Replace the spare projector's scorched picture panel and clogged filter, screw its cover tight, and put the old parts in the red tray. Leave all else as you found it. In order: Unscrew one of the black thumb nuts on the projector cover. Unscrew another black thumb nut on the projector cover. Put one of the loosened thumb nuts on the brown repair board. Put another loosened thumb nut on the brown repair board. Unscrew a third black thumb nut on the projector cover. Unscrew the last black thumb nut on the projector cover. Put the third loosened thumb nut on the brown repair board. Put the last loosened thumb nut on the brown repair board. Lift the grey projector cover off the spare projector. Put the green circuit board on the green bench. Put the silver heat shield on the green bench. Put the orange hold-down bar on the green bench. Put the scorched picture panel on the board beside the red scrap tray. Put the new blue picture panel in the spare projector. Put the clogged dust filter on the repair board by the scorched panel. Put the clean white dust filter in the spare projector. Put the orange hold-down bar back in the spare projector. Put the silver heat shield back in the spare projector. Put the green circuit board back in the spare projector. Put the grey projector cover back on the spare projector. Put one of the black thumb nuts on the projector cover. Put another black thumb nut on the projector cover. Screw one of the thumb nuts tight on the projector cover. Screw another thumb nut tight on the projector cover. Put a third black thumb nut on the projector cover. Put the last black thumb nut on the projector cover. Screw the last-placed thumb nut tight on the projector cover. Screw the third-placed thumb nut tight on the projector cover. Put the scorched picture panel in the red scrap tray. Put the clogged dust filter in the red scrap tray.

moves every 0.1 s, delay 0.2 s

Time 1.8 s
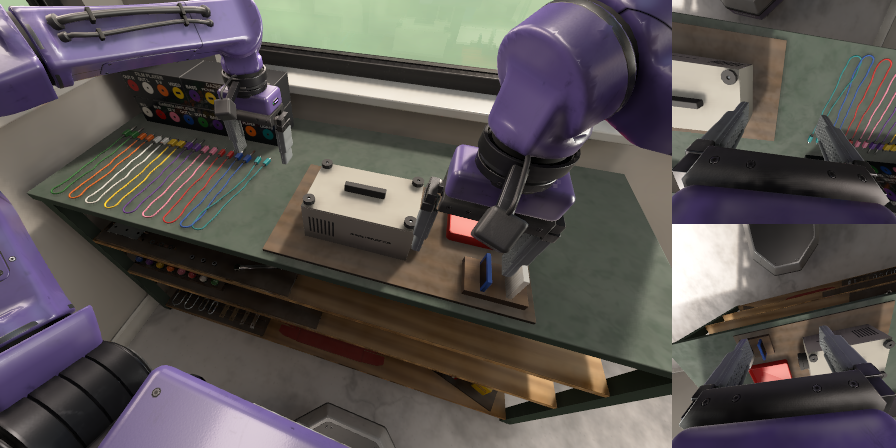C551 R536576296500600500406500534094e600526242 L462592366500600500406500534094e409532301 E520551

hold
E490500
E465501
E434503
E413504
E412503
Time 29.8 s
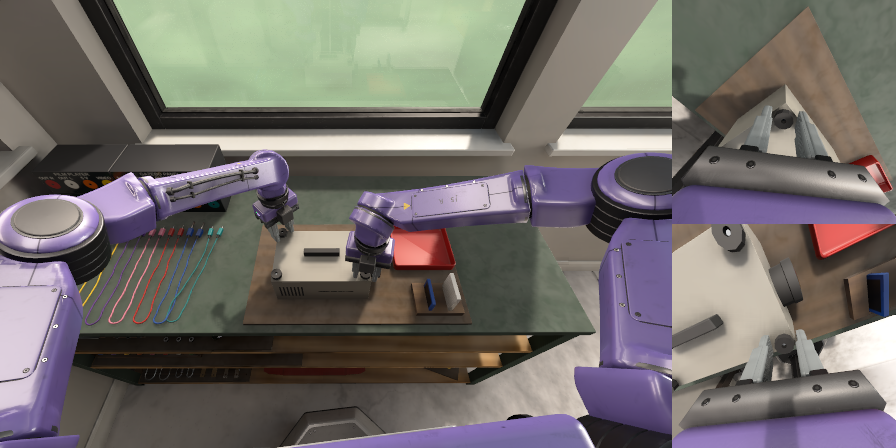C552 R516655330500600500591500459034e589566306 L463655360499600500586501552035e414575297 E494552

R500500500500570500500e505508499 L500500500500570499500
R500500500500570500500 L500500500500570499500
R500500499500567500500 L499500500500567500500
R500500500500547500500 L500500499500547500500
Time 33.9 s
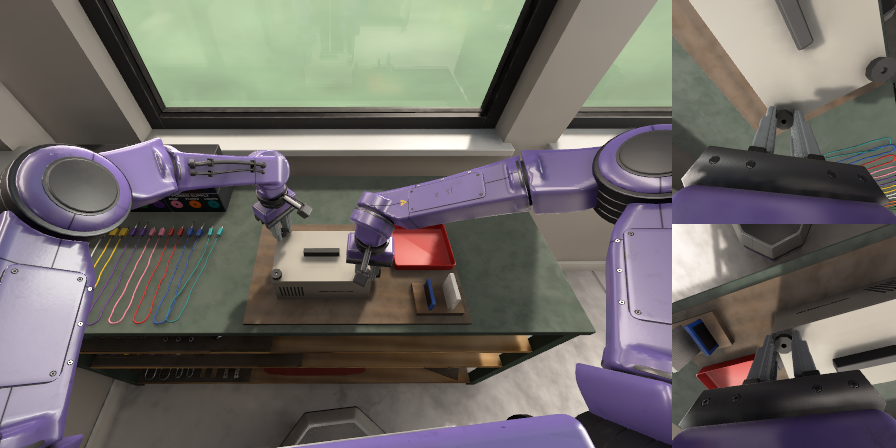C552 R516655330500600500401500490024e583556305 L463655360500600500452500412024e432554297 E494552

R500499500500484500510 L500500500500484500511
hold
hold
hold
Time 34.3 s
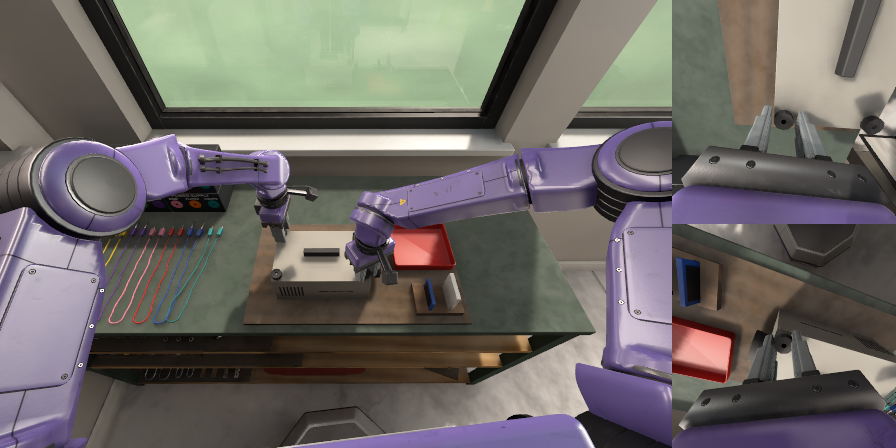C552 R516655330500600500413500450034e583555305 L463655360500600500492500400035e435553296 E494552

R500501499500513500500 L500499500500513500500e494503501
R500501499500535500500 L500500500500535500500
R500500500500555500500 L500500500500555500500
R500500500500566500500 L499500500500566500500e480511502
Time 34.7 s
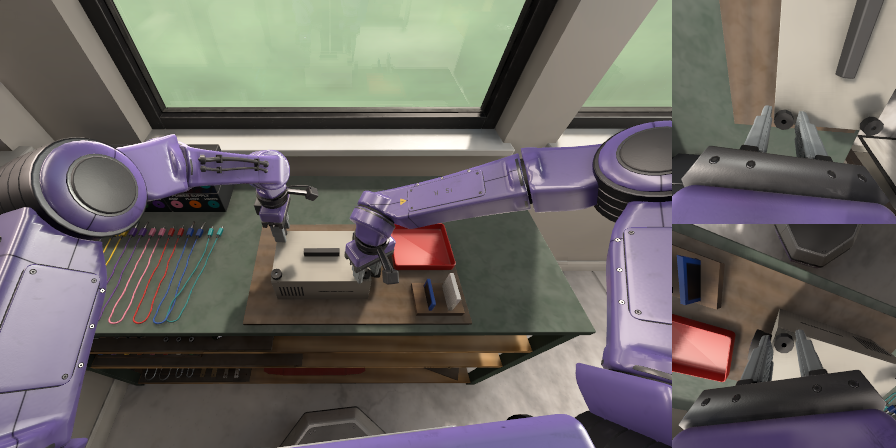C552 R516655330500600500410500457034e583555305 L463655360500600500485500401035e434553296 E494552

R500500500500569500500 L500500500500570500500
R500500500500570500500 L499500500500570500500
R500500500500570500500 L500500499500570500500e482513501
R500500500500570500500 L500500500500570500500
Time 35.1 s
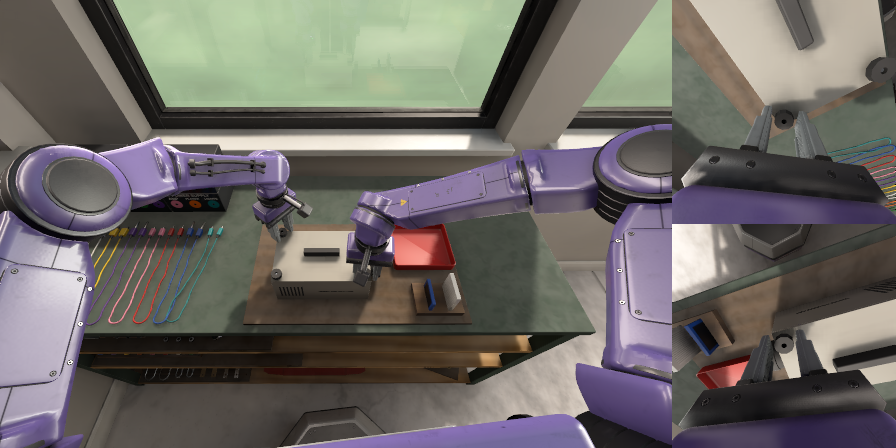C552 R516655330500600500405500531034e584557305 L463655360500600500420500440035e428557297 E494552

R500500500500571500500 L500500500500570500500
R500499500500571500500 L500500500500570500500e485515500
R500500500500570500500 L500500500500570500500
R500500499500570500500 L500500499500570500500
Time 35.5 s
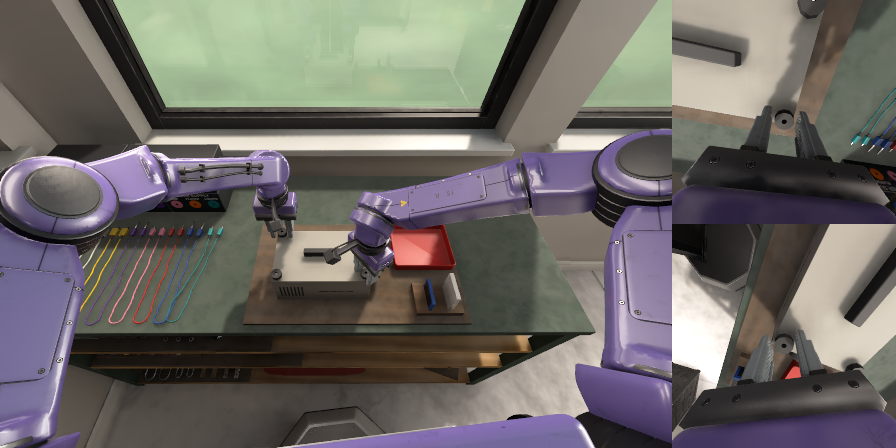C552 R516655330500600500459500591034e585558306 L463655360500600500402500519035e422562297 E494552

R500500499500570500500 L500500500500570500500e489515500
R500500500500570500500 L500500500500570500500
R500500500500570500500 L500500500500570500500
R500500500500571500500 L500500500500570500500e490514498
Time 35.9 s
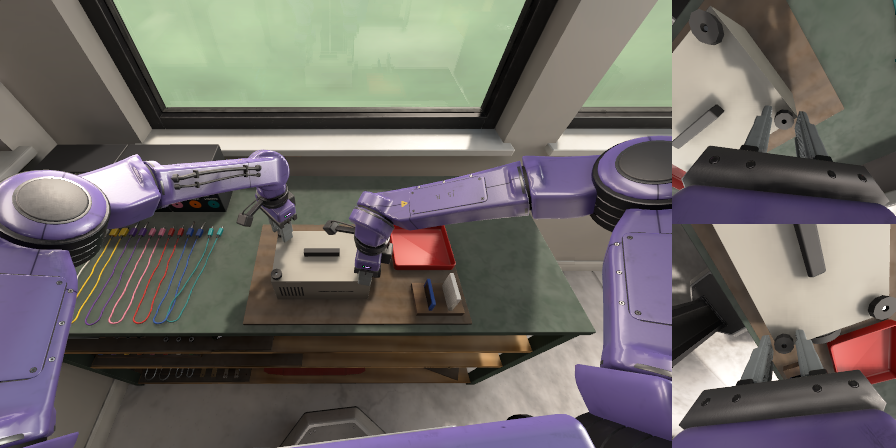C552 R516655330500600500540500591034e586561306 L463655360500600500448500585035e418567297 E494552

R500500500501571500500 L500500500500570500500
R500500500500571500500 L500500500500570500500e492516499
R500500500500570500500 L499499500500570500500
R500500500500570500500 L500500500500571500500
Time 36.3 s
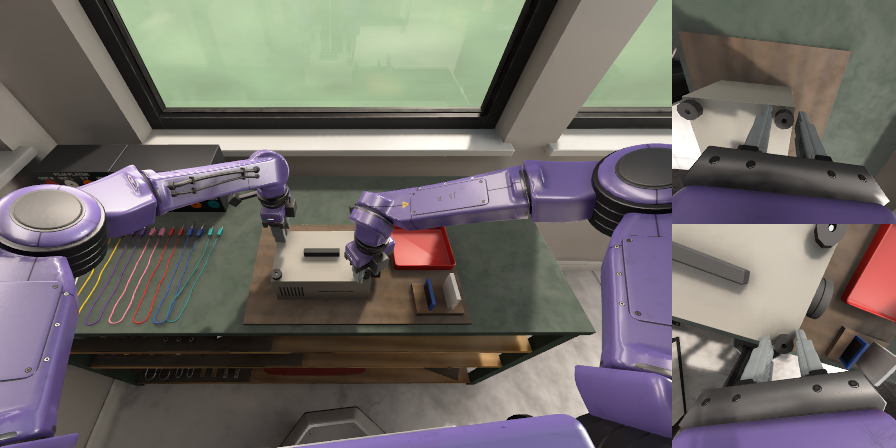C552 R516655330500600500595500531034e587563306 L463655360500600500529501596035e415572297 E494552

R500500500500570500500 L500500500500571500500e493514498
R500500499500570500500 L500500500500570500500
R500500499500570500500 L500500499500570499500
R500499500500570500500 L500500500500570499500e496513498
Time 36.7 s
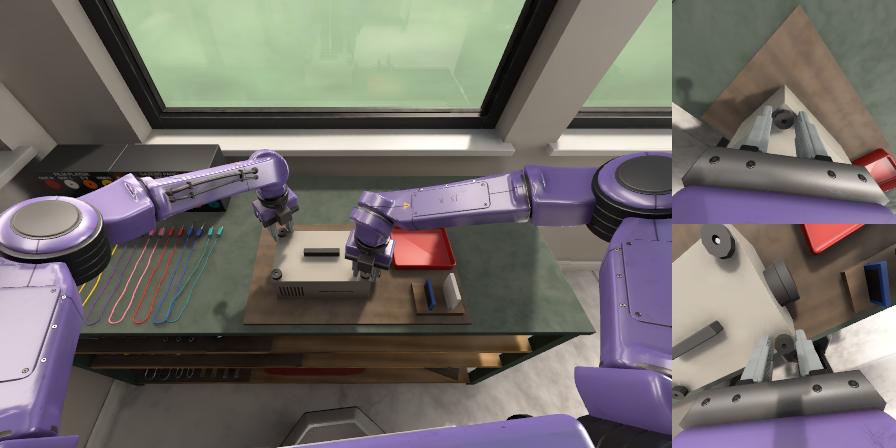C552 R516655330500600500587500450034e589566306 L463655360499600500591501542035e413576296 E494552

R500500500500571500500 L500500500500570500500
R500500500500571500500 L500500500500570500500e497515498
R500501500500558500500 L500500500500558500500
R500500500500535500500 L500501500500536500500
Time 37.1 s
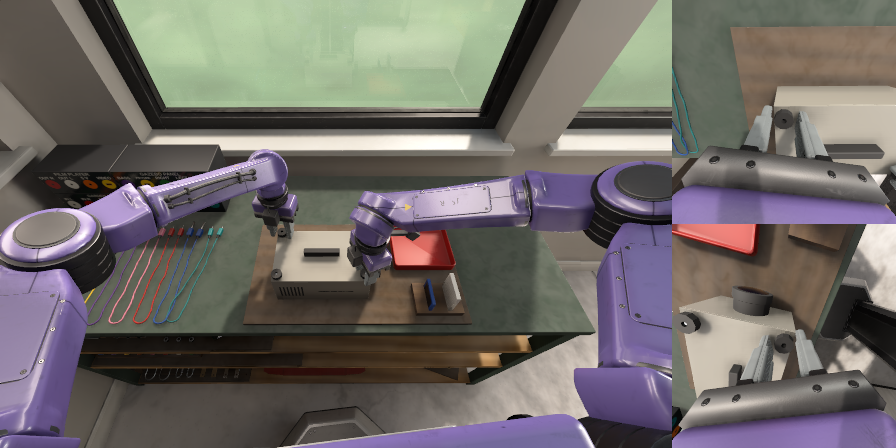C552 R516655330500600500521500402034e590570305 L463655360500600500592500461035e412581296 E494552

R500500500500515500500 L500500500
hold
hold
hold
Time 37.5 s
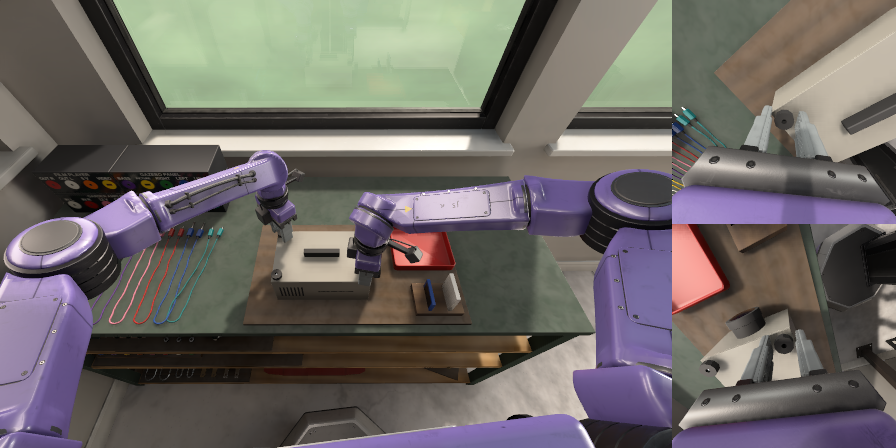C552 R516656330500600500479500402034e590571305 L463656360500600500568500427035e412583296 E494552

R500500500500500500484 L500500500500500500483
hold
hold
hold
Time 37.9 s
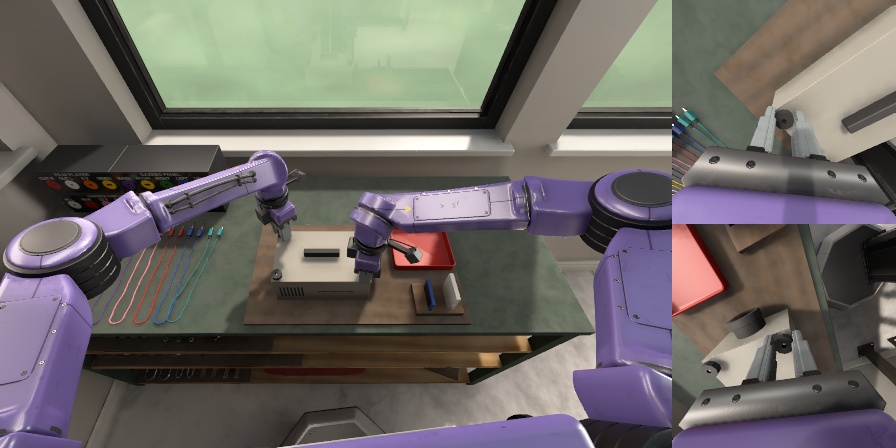C552 R516656330500600500479500402024e590571305 L463656360500600500568500427024e412583296 E494552

R500500500500496500492 L500500500500496500500
R500500500500477500500 L500500500500476500492
R500500500500454500500 L500500500500454500500e501494501
R500500500500438500500 L500500500500438500500
R500500500500432500500 L500500500500432500500
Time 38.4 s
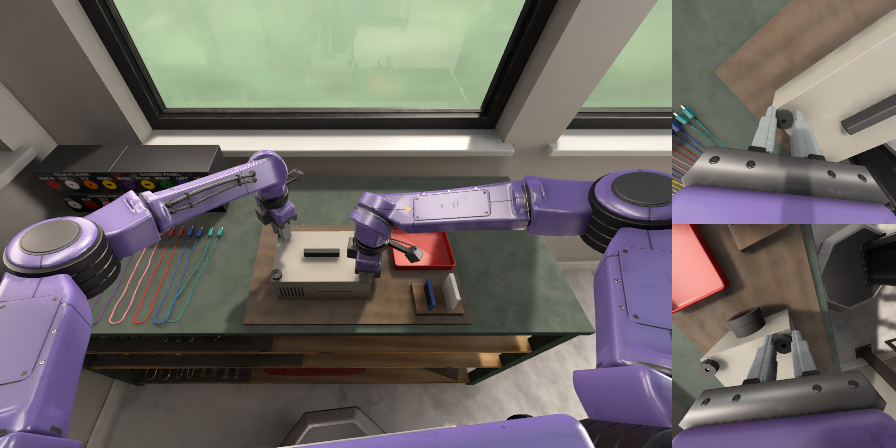C552 R516656330500600500493500400024e590570306 L463656360500600500578500438024e412581296 E494552

R500500500500430500500 L500500500500430500500e503487502
R500500500500429500500 L500500500500430500500
R500500500500429500500 L500500500500430500500e505489502
R500500500500430500500 L500500500500430500500
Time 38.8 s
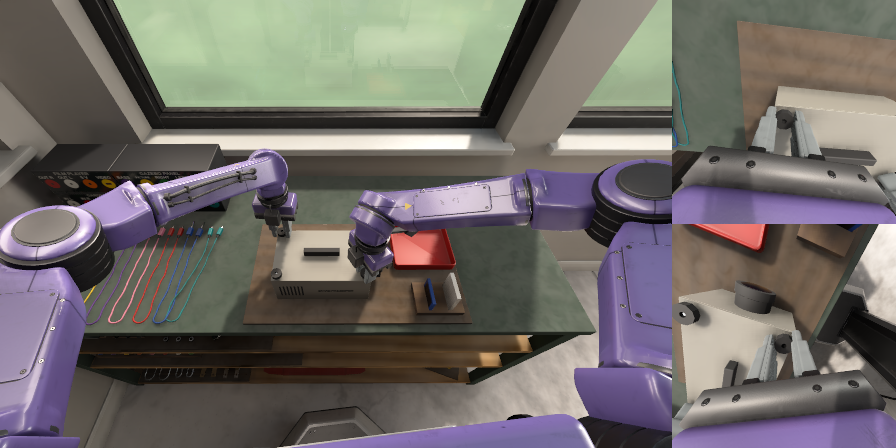C552 R516655330500600500567500426024e589566306 L463655360500600500599500513024e413576296 E494552

R500500500500430500500 L500500500500430500500e505487501
R500500500500430500500 L500500500500430500500
R500500500500430500500 L500500500500430500500e507488502
R500500500501430500500 L500500500500430500500
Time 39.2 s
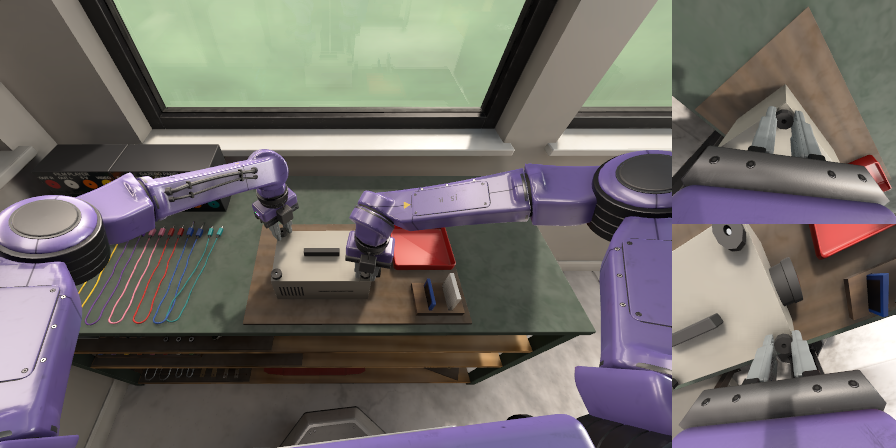C552 R516655330500600500600500500024e587563306 L463655360500600500557500582024e415572297 E494552

R500500500501429500500 L500500500500430500500e507488501
R500500500500429500500 L500500500500430500500
R500500500500429500500 L500500500500430501500
R500500500500430500500 L500500500500429501500e511486500
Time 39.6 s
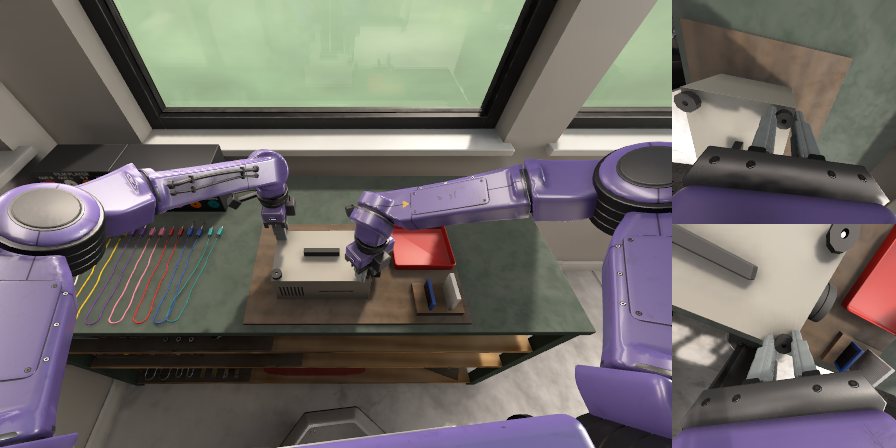C552 R516655330500600500567500574024e586561306 L463655360500600500478500597024e417568297 E494552

R500500500501430500500 L500500500500429500500
R500500500501430500500 L500500500500430500500
R500500500501429500500 L500500500500430500500e513486500
R500499500500429500500 L500500500500430500500
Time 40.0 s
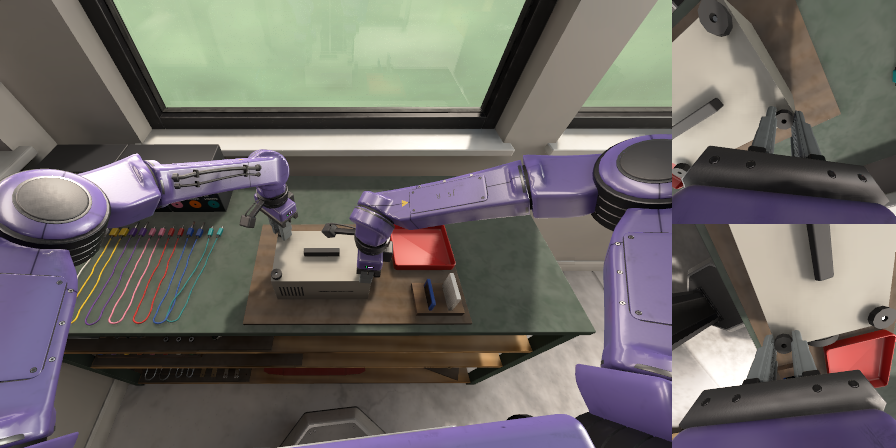C552 R516655330500600500490500599024e585558306 L463655360500600500412500548024e421562297 E494552

R500500500500429500500 L500500500500430500500
R500500500500430500500 L500500500500430500500e515487499
R500500500500430500500 L500500500500430500500
R500500500500430500500 L500500500500430500500
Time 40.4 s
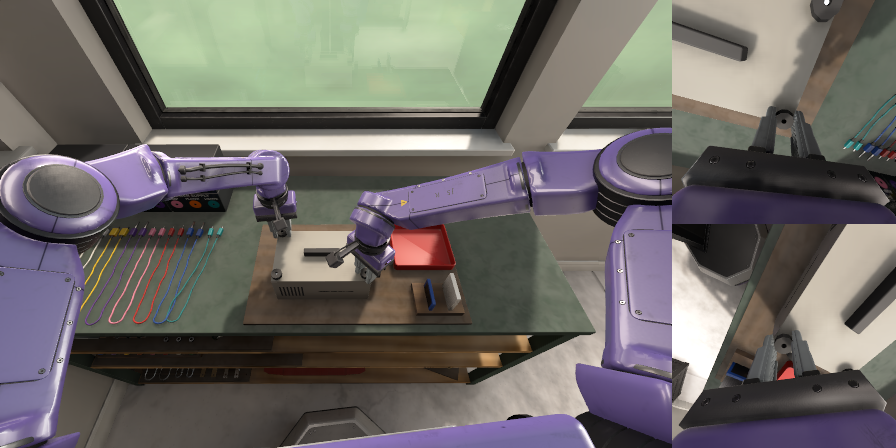C552 R516655330500600500419500558024e584557306 L463655360500600500405500468024e427558297 E494552

R500499500500430500500 L500500500500431500500e518489498
R500499500500433500500 L500500500500436501500
R500500500500453500500 L500500500500454501500
R500500500500475500510 L500500500500474500510
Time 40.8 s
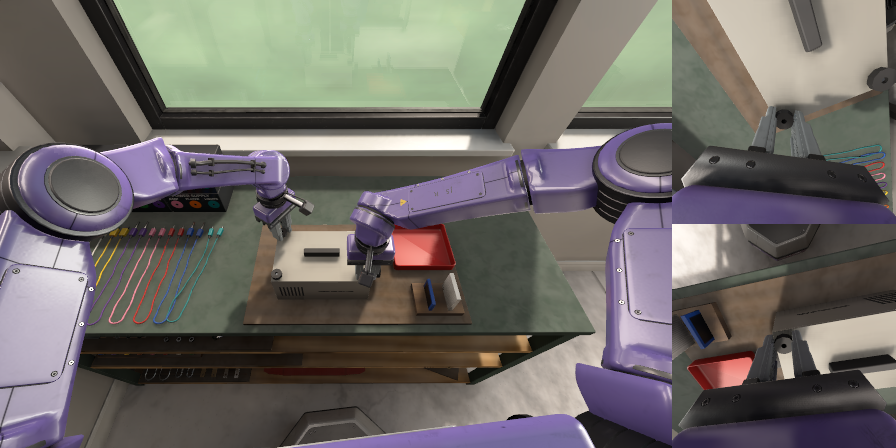C552 R516655330500600500402500480024e583555305 L463655360500600500460500408024e433554297 E494552

hold
hold
hold
R500500500500504500500 L500499500500504500500
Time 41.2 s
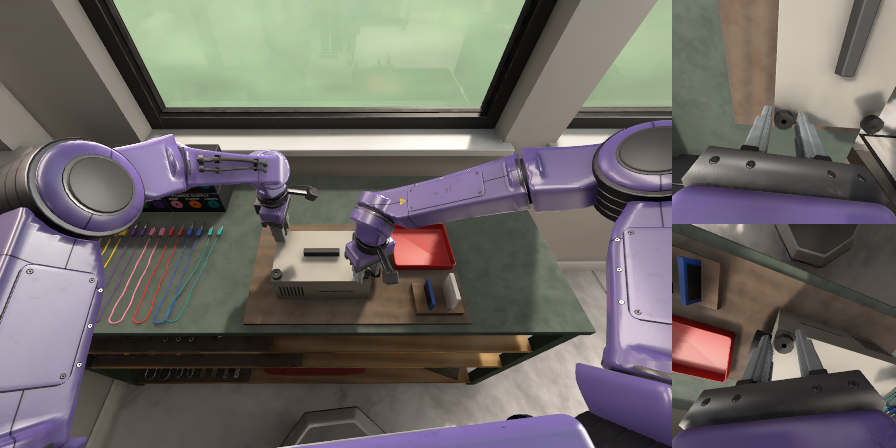C552 R516655330500600500413500450034e582555305 L463655360500600500491500400034e435553296 E494552

R500500500500523500500 L500499500500523500500
R500499500500545500500 L500500500500546500500e485508502
R500499500500562500500 L500500500500562500500
R500500500500568500500 L500500500500568500500
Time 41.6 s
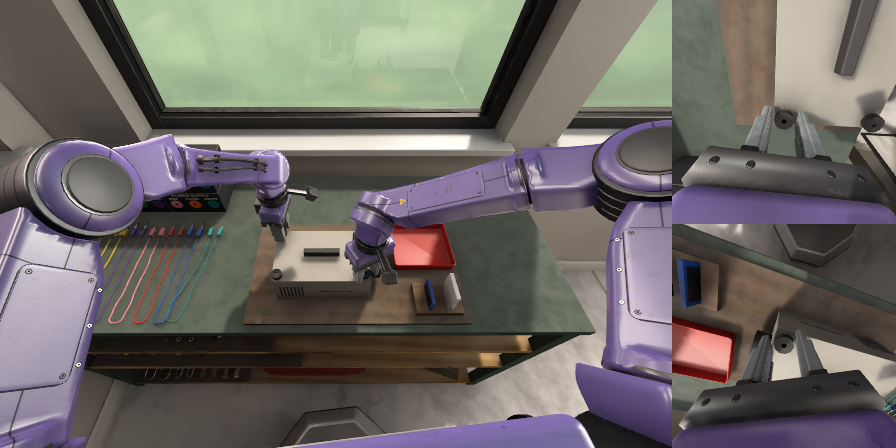C552 R516655330500600500407500463034e583555305 L463655360500600500477500403034e433554296 E494552

R500500500500570500500 L499500500500570500500e481512501
R500500500500570500500 L500500499500570500500
R500500500500571500500 L500500500500570500500e482515501
R500500500500571500500 L500500500500570500500
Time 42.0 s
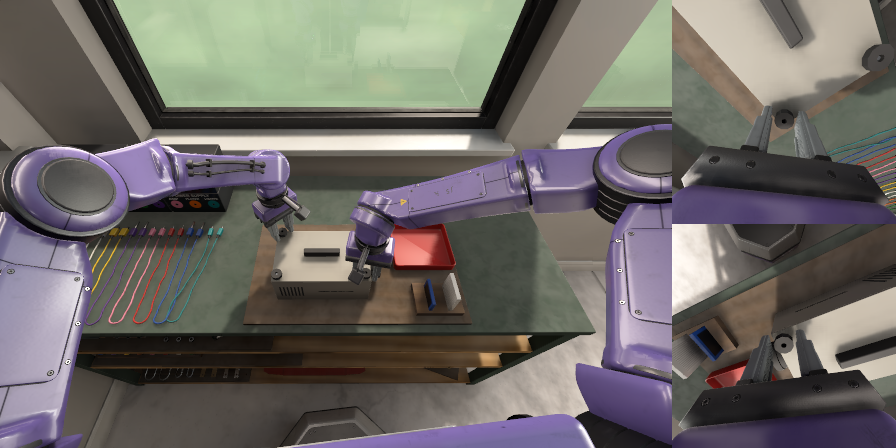C552 R516655330500600500409500540034e584557305 L463655360500600500414500449034e426558297 E494552

R500500499500571500500 L499500500500570500500
R500500499500570500500 L500500500500570500500e486515500
R500500500500570500500 L500500499500570500500
R500500500500570500500 L500500500500570500500
